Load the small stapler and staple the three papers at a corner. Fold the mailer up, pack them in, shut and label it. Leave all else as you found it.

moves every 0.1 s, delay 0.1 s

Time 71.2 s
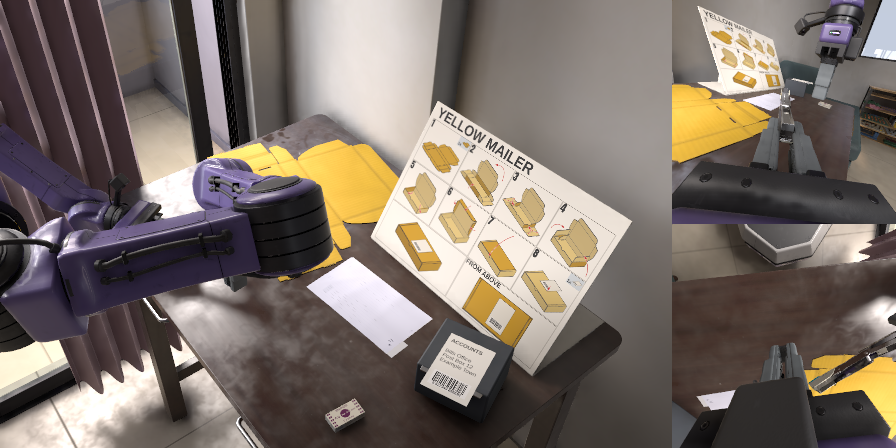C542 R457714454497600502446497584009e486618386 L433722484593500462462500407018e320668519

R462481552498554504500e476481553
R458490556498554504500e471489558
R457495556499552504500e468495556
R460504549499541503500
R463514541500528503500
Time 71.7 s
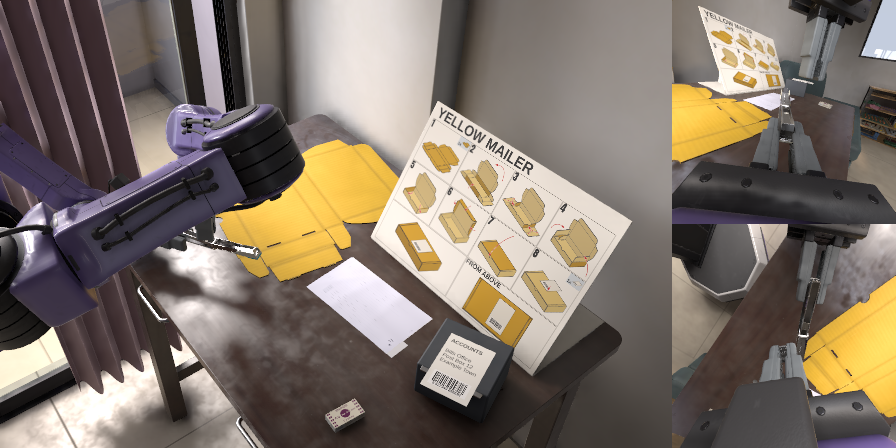C542 R442707475493600502520499598009e474613408 L433722484593500462462500407018e320668519

R472521527500515502500
R481523516
R490517506
hold
hold
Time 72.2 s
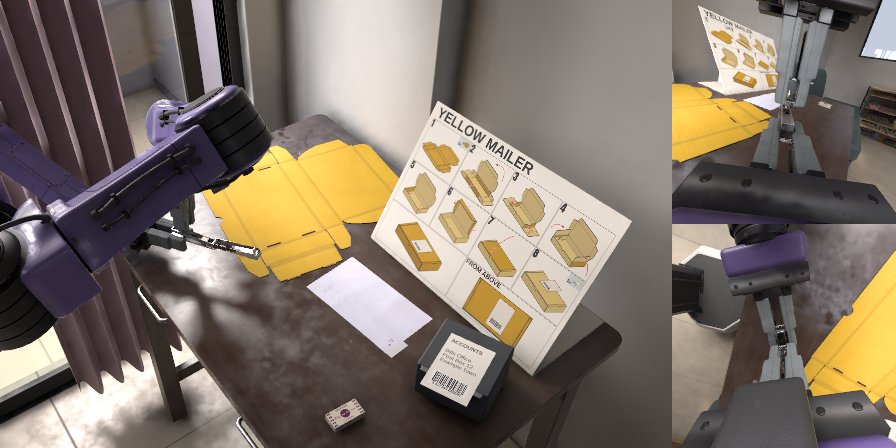C542 R432714485492600503538501592009e468617417 L433722484593500462462500407018e320668519

hold
hold
hold
R500502499
R499504499
hold
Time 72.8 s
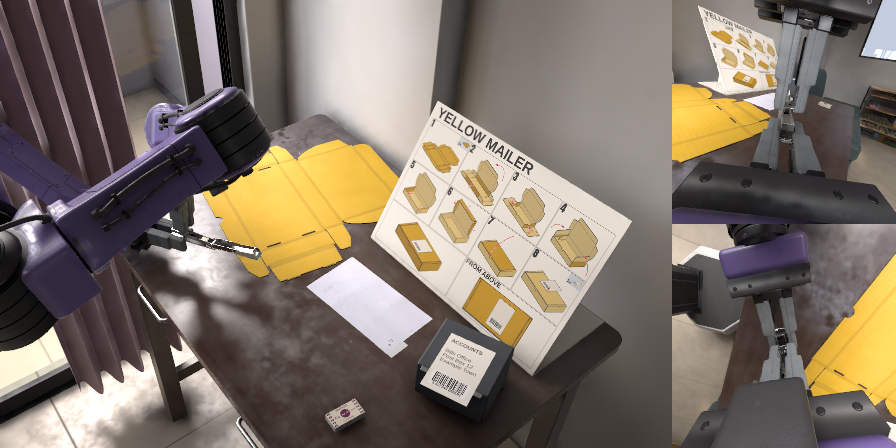C542 R432715485492600503538500592009e468617418 L433722484593500462462500407018e320668519

hold
hold
hold
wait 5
R499502500
R499503500
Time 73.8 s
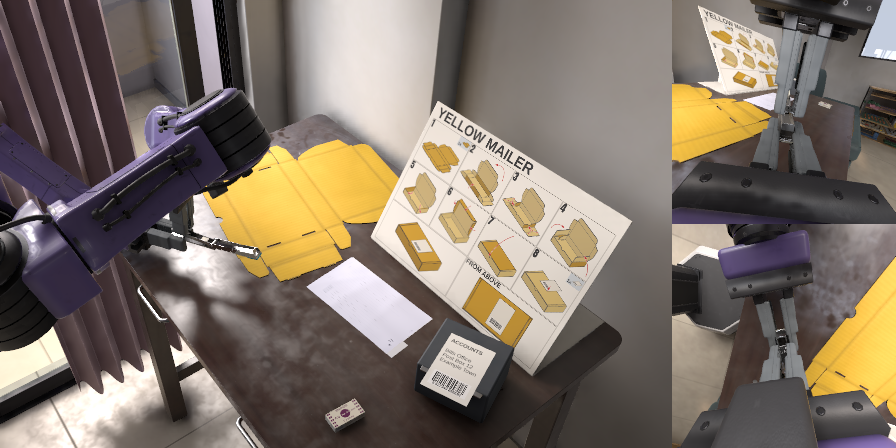C542 R432716485492600503538500593009e468618418 L433722484593500462462500407018e320668519

R499504499
hold
hold
R500500500
hold
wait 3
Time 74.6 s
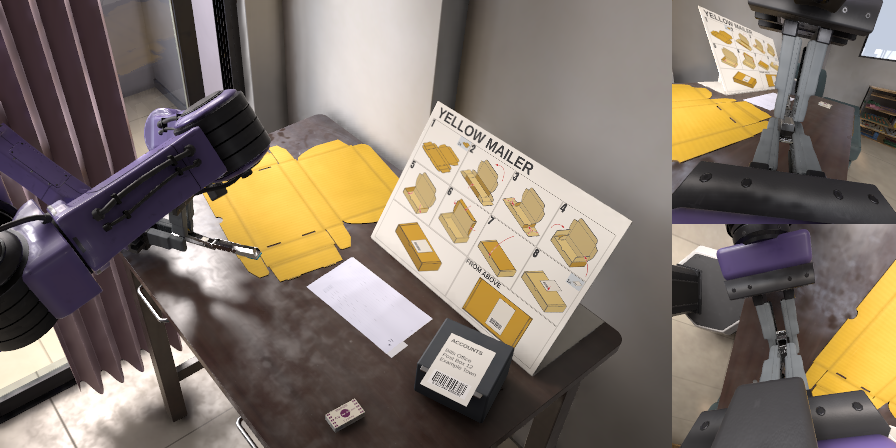C542 R431717485492600503538500593009e468618418 L433722484593500462462500407018e320668519

hold
R500500500500500500510
R500500500500500500504
hold
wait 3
R502493500
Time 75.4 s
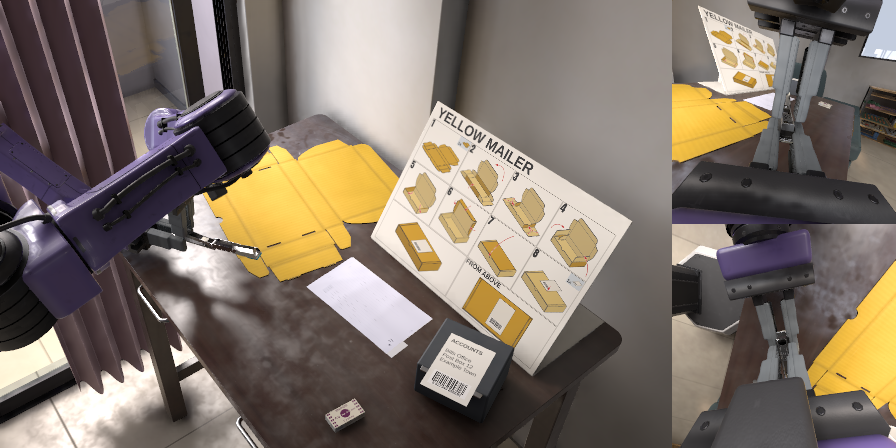C542 R431717485492600503538500593013e467618418 L433722484593500462462500407018e320668519

R505483499
R506479499e505489492
R504484499e504493494
Re503498496
hold
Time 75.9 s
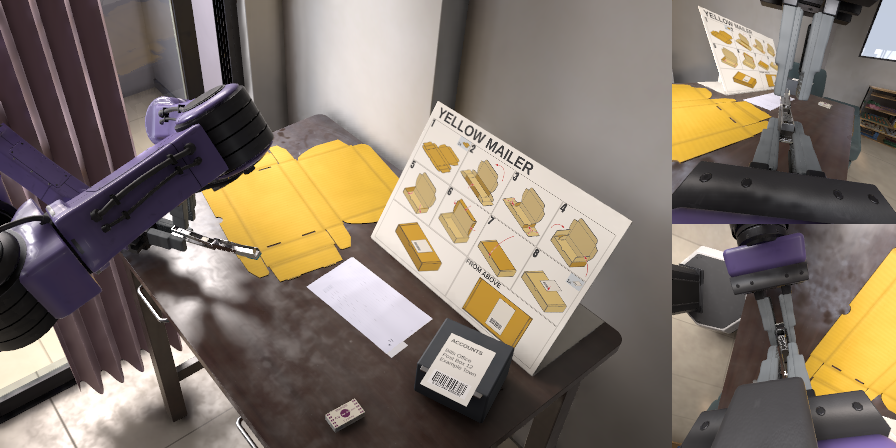C542 R433711484492600503538500593013e469615416 L433722484593500462462500407018e320668519

hold
hold
R519498492501500502510
R538497484502500504519
R555496478502500505500e533504457
R560497476502500506504e532508454
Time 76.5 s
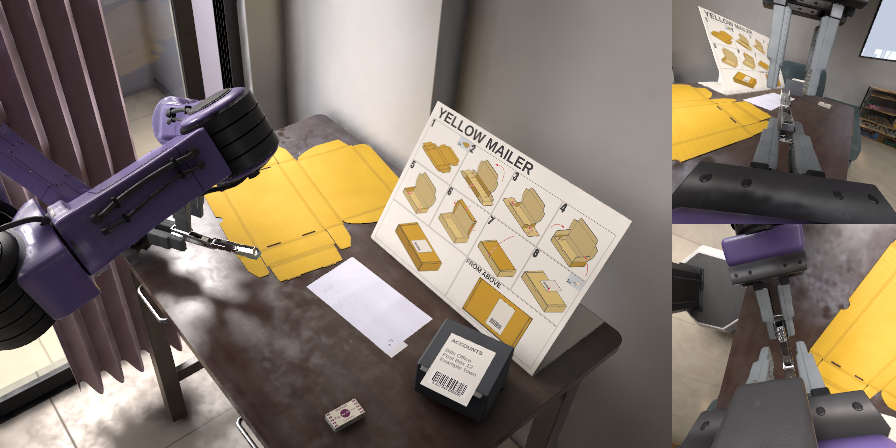C542 R440710482489599505538500593032e475616409 L433722484593500462462500407018e320668519

R560499475502500506500e529512453
R557503477502500507500
R542518483502500507500
R525533489502500506500
R510531495
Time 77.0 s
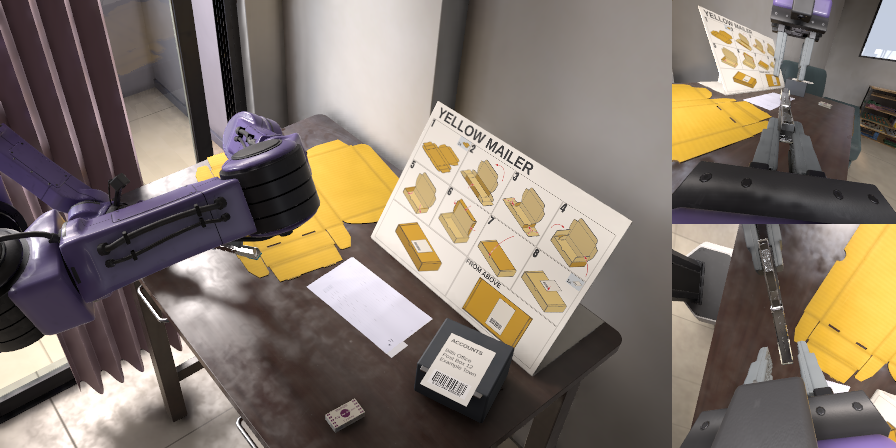C542 R461711473481598508538500593036e483620394 L433722484593500462462500407018e320668519

R503519499
hold
hold
hold
R500500499500500500480
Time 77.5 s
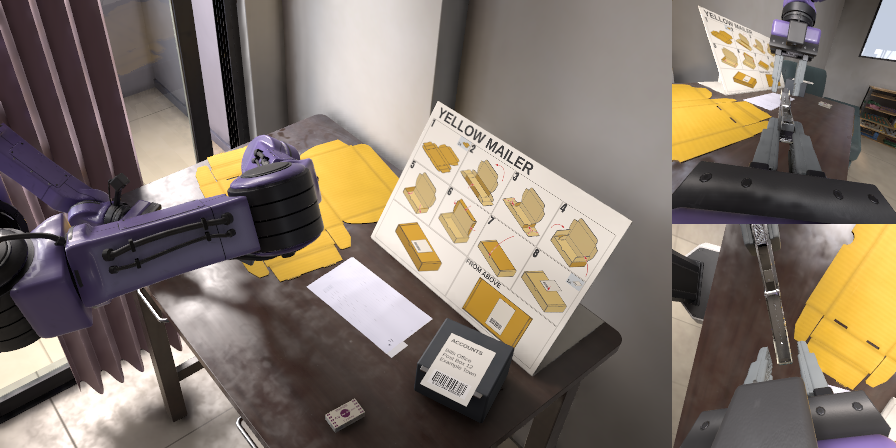C542 R464719472478597509538500593036e484626394 L433722484593500462462500407018e320668519

hold
hold
hold
R499497500
R497486502
R493472503
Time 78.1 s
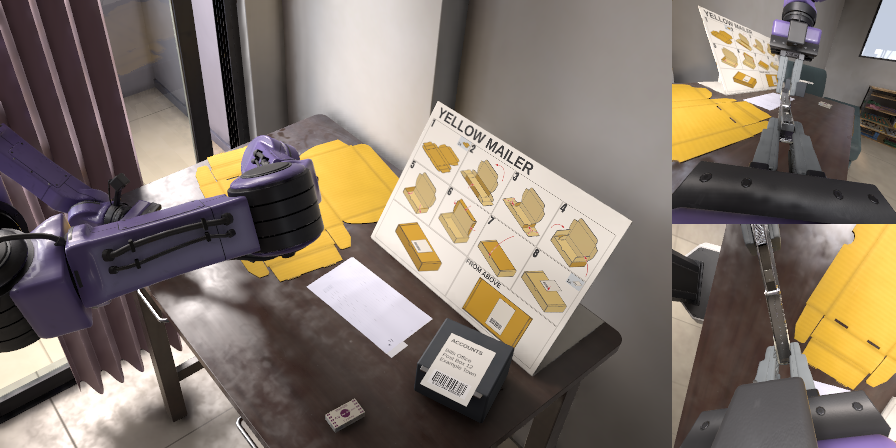C542 R464719471478597509538500593018e484625393 L433722484593500462462500407018e320668519

R486463506e499482498
R479462508
R472467511
R467473513
R462481516
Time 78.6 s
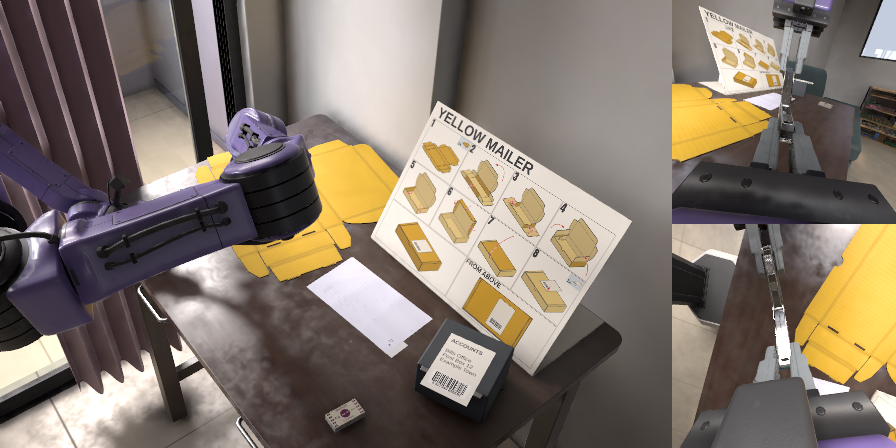C542 R458706474478597509538500593019e483618394 L433723484593500463463500407018e320668519

R459488517
R458497517e487497524
R458505516e487504525
R460514516e486508526
R463522515
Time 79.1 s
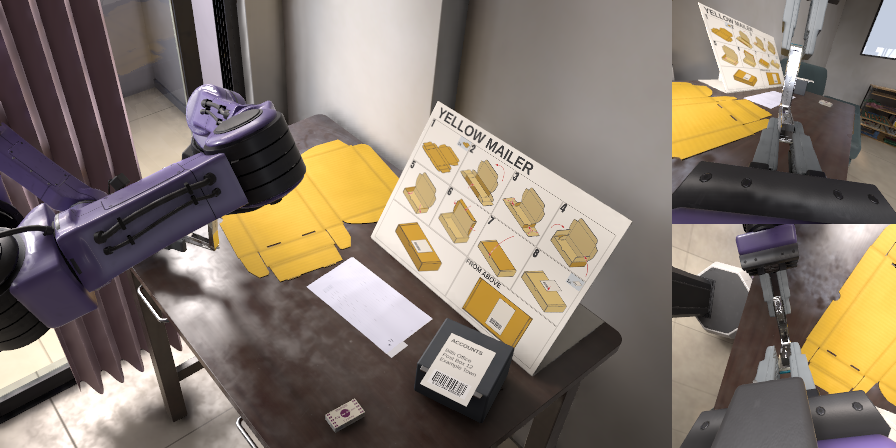C542 R442701481478597508538500593019e478615403 L433723484593502462462499407018e320668519

R468529513501501501500
R473533511501501500494
R482528507500500497500
R491521504498500493500
R497515502496500489500
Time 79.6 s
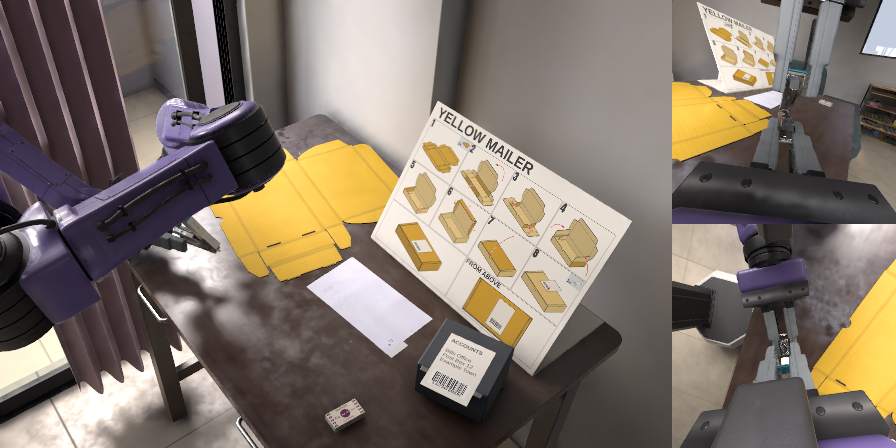C542 R429712486479598508538501593018e470619415 L434723484593502462462500407018e320668519

R499513501495500485500
R501513501494500483500
R501514500494500482500e471498524
R503510500495500487500e479501517
R504505500498500493500
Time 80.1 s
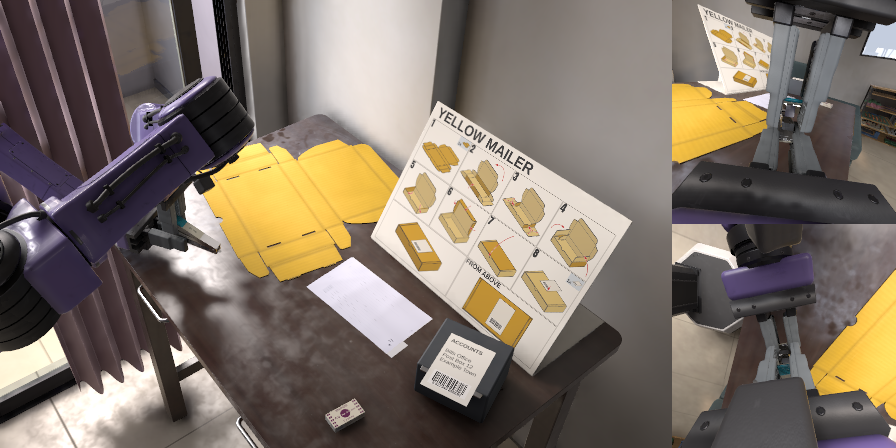C542 R427717486498600500538501592018e461617424 L434722484593501463463500407018e320668519

R504500500500500500500
R504499499502500503500
R504498499502500503500
hold
R503500500
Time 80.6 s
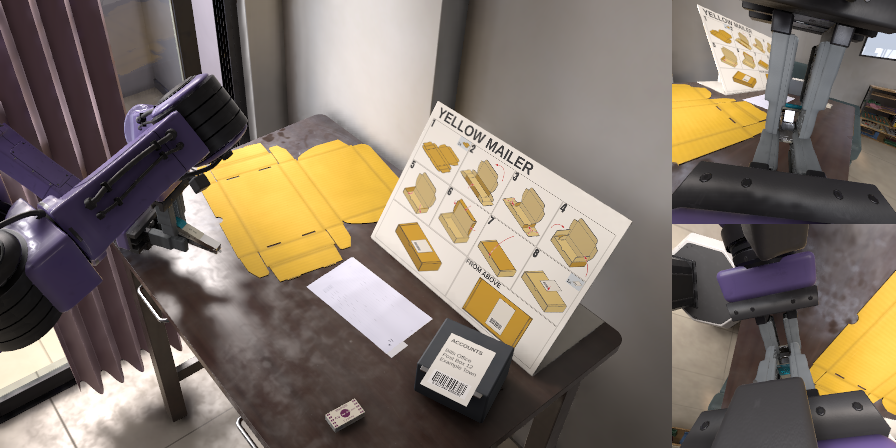C542 R427717486500600500538500592018e461617424 L434722483593501462462500407018e320668519

hold
hold
hold
L497500501499500499518
hold
hold
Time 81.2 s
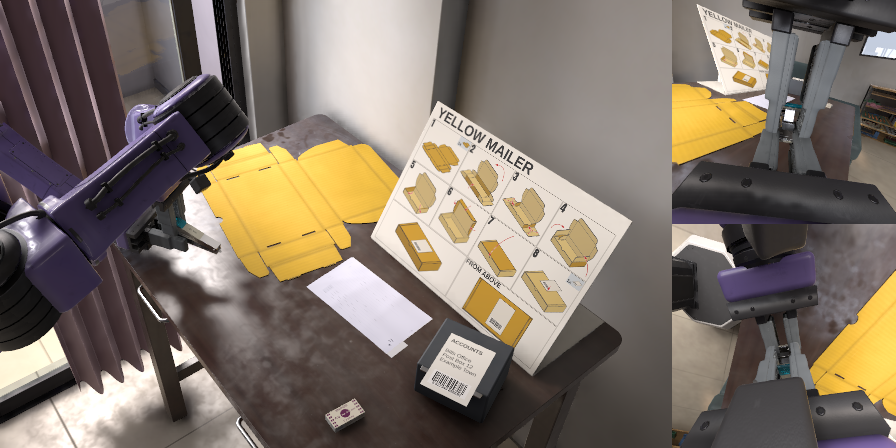C542 R427717486500600500538500592018e461617424 L434722484593501462462500407018e320668519

L499501500
L494501502
L485501506
R512499493500505501500 L475500510
R532498481499515501500 L469500512
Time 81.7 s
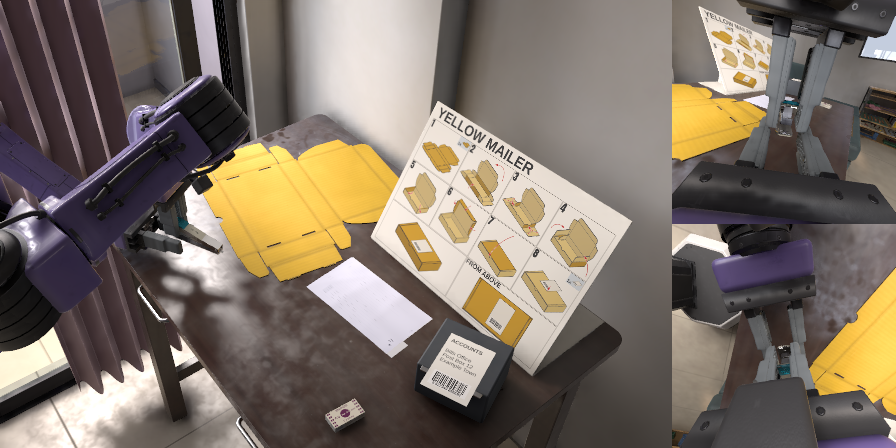C542 R428718486500600500538500592018e461617424 L431722485593500462462500407036e317666519

R552496469498528501500e529485469 L467497512
R564496461497539502500 L468493512
R567495459496546502500 L473490511507504498507
R567496459495550502500 L481490511519509495500
R566495460494551501500e522486462 L487491510530514492506
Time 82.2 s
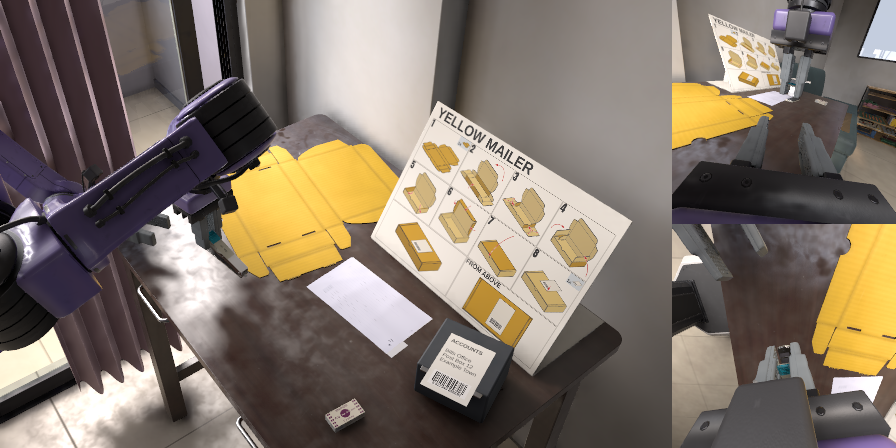C542 R450716473497600498576504565018e473610409 L418720490592501461461503408043e309659521

R566496460494552501500 L491494509536518491500
R567496460494551500500 L492495509538519490507
R567496459494551500500 L493495509538520490500
R567495460493551499500e511494470 L492494510538521490506e500484506
R566495460493551499500e510497472 L492494510537522490500
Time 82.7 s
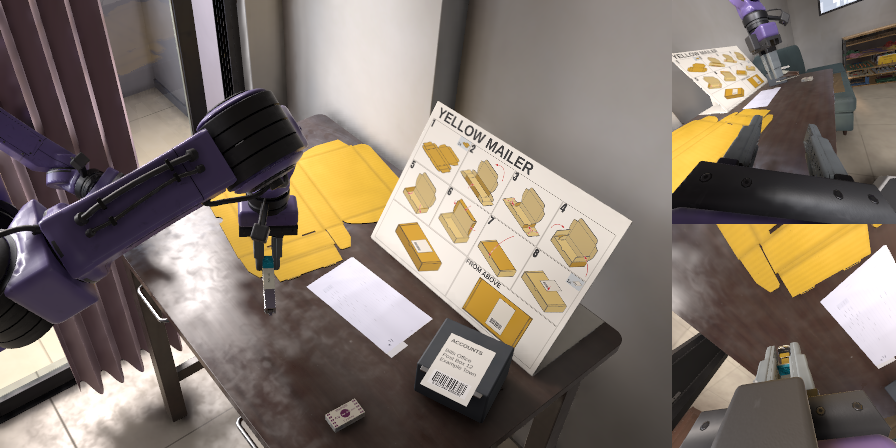C542 R475715458493600494600507504018e479606397 L414718494582512444446547431056e309653523

R566496461492551499500e509501477 L493494510536523490507
R566498460492550498500e507502482 L493494509536523490500
R560510465493543498500e507511492 L493494509535524490506
R548530474495531498500e508526501 L492495508535525490500
R531538484497518499500 L492495509534526490506
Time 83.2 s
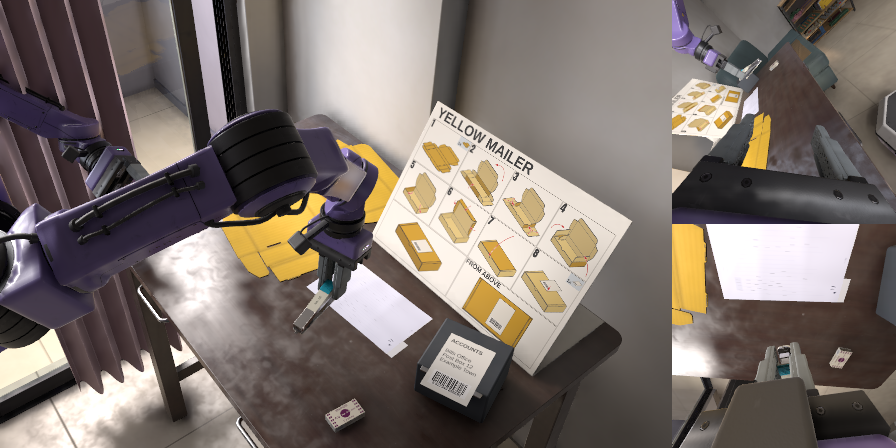C542 R502714441488599490577503436018e482606387 L411715498565534432442580484075e309646525

R516529493498508499500 L493495509533527491500
R506514498 L493494510532528491507
L493494508532529492500
L492495508532530493500
L493495508531531494500
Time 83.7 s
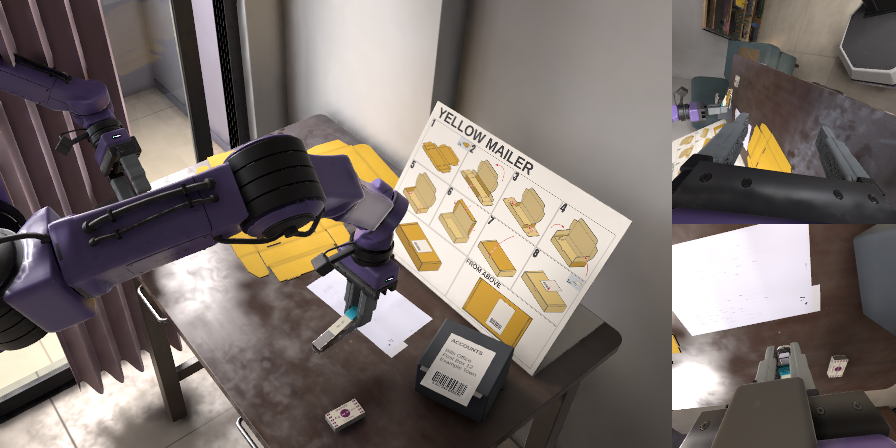C542 R510724437488599489565500424018e484614389 L408713501544559433460580544088e311640527

L494495508530531495500
L494495508529532496500e508492503
L494495508528533496503e509493503
L493495508528534497500
L494495508527534498500
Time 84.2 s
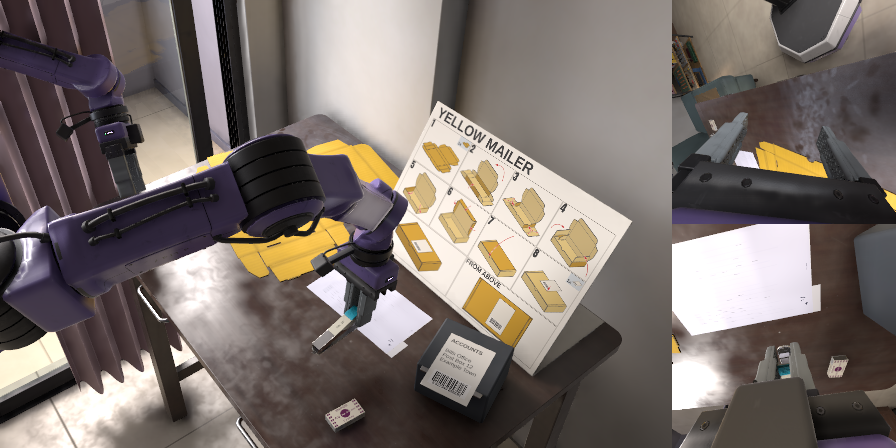C542 R510724437488599489566500425018e484614389 L405711505523583449496553584091e314636529

L494495507527535500500
L494495507526535500500
L494495507525536501500
L493494508524537501500
L493494508523537501500e509495501
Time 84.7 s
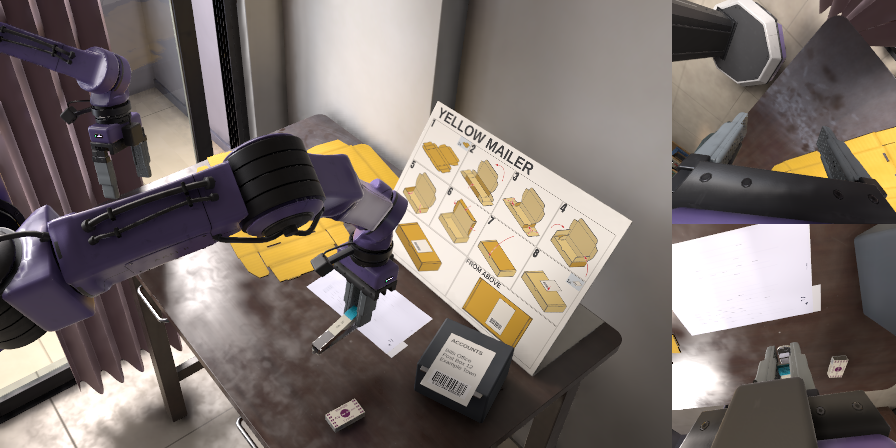C542 R510724437488599489566500425018e484614390 L403709508506597477543519588091e320631530

L494495507519531501500e506497501
L497497504512519501500e503500500
hold
hold
hold
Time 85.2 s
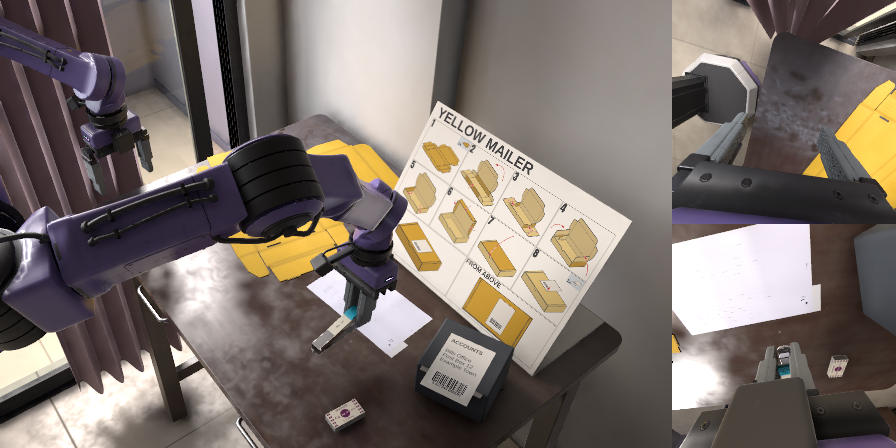C542 R510724437488599489566500425018e484614389 L401707510500600500573500568091e323630530

R502512502
R505523504
R505531504
R505530504
R503525503
